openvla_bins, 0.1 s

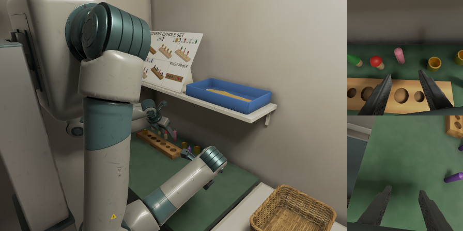R 67 291 841, -18 60 78, 72 -46 52, 59. L -34 107 1259, 35 56 75, 80 25 -55, 58. Base. Camera 705, 0 -91 -41

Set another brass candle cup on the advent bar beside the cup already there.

128 128 128 128 128 128 117 141 132 124 126 134 131 116 128 128 128
